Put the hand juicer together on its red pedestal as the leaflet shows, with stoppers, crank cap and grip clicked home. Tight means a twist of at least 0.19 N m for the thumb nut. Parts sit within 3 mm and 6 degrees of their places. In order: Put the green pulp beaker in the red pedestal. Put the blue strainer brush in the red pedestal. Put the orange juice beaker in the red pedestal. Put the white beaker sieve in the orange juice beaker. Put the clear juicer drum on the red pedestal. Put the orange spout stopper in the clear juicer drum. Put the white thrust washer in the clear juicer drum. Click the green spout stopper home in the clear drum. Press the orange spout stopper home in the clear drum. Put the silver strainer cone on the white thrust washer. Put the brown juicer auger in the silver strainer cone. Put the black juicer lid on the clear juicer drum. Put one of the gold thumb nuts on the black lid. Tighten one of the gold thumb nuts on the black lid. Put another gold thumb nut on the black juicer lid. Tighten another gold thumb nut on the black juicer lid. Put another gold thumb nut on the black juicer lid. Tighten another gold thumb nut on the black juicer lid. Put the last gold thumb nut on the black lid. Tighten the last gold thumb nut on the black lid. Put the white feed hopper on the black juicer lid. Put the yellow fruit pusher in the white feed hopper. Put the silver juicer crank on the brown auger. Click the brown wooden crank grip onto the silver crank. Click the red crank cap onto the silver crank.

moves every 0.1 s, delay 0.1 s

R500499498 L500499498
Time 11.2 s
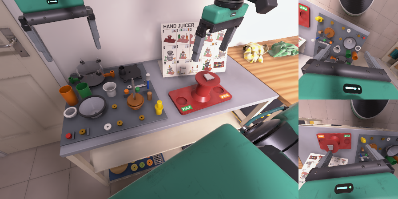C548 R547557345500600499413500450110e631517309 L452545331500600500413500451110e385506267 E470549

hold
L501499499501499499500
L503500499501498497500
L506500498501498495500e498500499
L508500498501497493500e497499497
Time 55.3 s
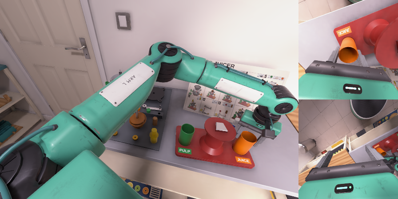C540 R622550231499600500420500560110e620513140 L600621327502600499424502565055e510545348 E536540

hold
hold
L499499500500500500521
hold
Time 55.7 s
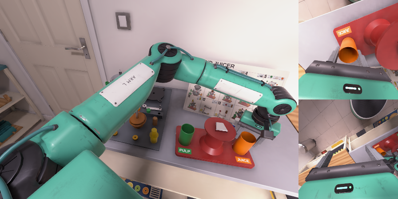C540 R622550231499600500420500560110e620513140 L600622327502600499424503565055e510546348 E536540

hold
hold
L498493500
L498482500
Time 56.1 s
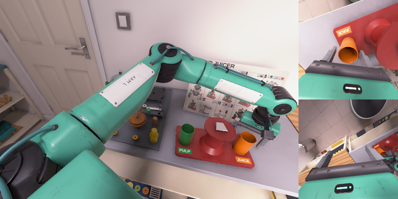C540 R622550231499600500420500560110e620513140 L600622327502600499424502565076e510546348 E536540

L497468501e499483498
L495455502500502500500e495476498
L487450508500503500500e486475503
L474453516500504501500
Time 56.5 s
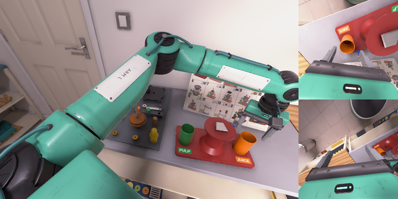C540 R622550231499600500420500560110e620512140 L597603328502600499426502567076e505535349 E536540

L463465526500505500500
L454483532500505500500e456492521
L450497534500504501500e453498521
L449503534500504501500e452503519
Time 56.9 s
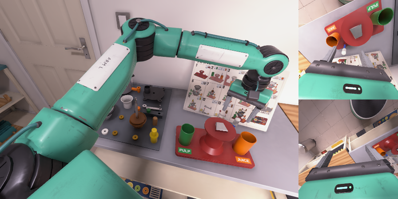C540 R622550231499600500420500560110e620513140 L582594340502600499431502572076e492531356 E536540

L449506535500505501500e450506517
L449506535500505500500e451507514
L449507534500505500500e451507511
L449507533500505501500e452508508
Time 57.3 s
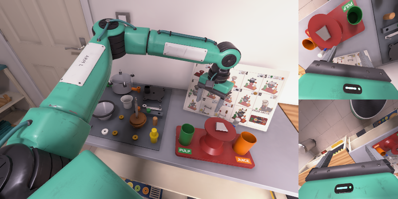C540 R623550231499600500420500560110e620513140 L560597356502600500436502577076e469532363 E536540

L448506532500504501500e452509505
L447507531500504501500e451509502
L445507529500505500500e450510499
L444506526500505500500e450509496
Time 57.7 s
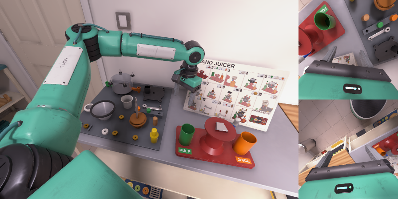C540 R623550231499600500420500560110e620513140 L537600371501600500442501581076e446536366 E536540

L444506523500504501500
L443507522500504501500
L443507519500505500500
L441507517500505500500e452512484
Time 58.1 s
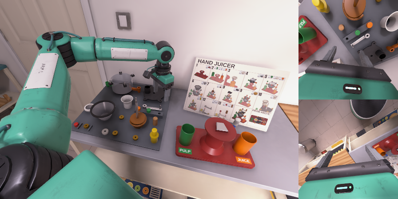C540 R623550231499600500420500560110e621513140 L512604382501600500448501585076e423541363 E536540

L441507514500504501500e453510481
L440506511501504501500e456512479
L439507509501505500500
L439507507500505500500
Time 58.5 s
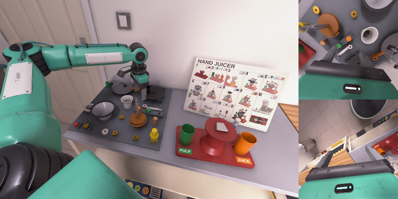C540 R623550231499600500420500560110e621513140 L486607388501600501454500589076e401547355 E536540

L440507504500505501500
L440507502500504501500
L440506501500504500500
L439506501500505500500
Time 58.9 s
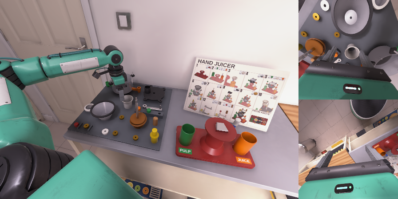C540 R623550231499600499420500560110e621513140 L459611391502600501461500592076e382555342 E536540

L439507500500505500500
L440507500500504501500
L441508501500504501500e480517468
L444509501500504500500e483518470
